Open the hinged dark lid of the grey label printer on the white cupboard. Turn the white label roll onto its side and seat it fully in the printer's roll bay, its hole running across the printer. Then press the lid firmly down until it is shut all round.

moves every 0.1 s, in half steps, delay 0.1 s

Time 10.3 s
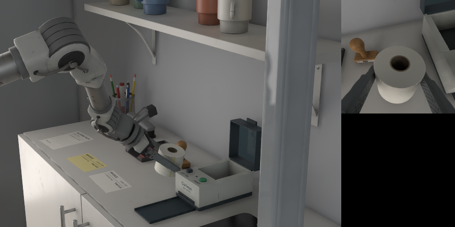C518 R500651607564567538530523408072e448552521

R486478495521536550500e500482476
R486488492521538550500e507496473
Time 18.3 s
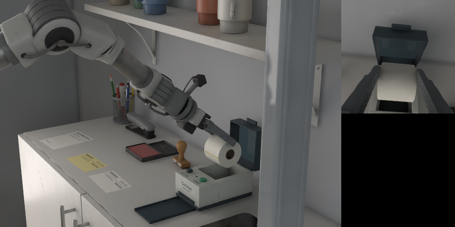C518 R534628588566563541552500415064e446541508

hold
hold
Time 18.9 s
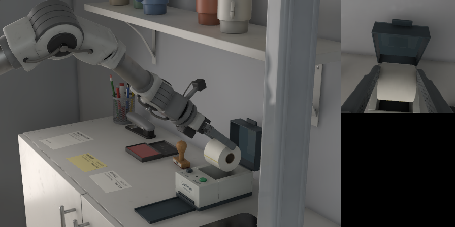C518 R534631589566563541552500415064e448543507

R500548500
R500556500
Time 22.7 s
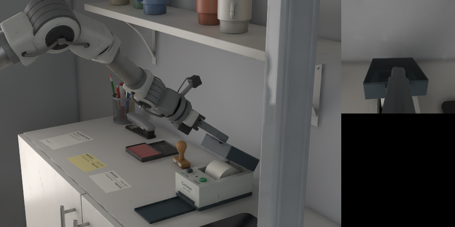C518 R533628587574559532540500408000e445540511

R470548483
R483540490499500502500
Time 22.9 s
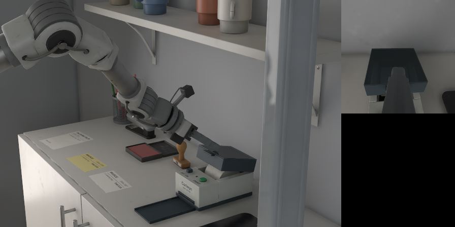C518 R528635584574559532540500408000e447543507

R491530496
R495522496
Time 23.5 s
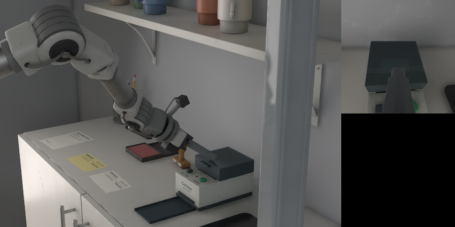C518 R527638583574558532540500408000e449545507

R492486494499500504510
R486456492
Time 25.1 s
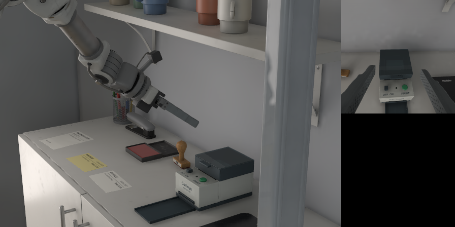C518 R511609576573560532540500408080e429517499

hold
hold
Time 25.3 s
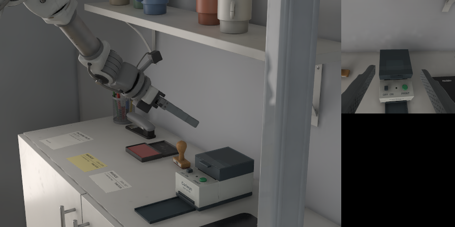C518 R511609576573560532540500408080e429517499

hold
hold
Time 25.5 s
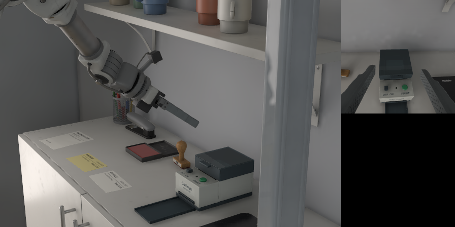C518 R511609576573560532540500408080e429517499

done
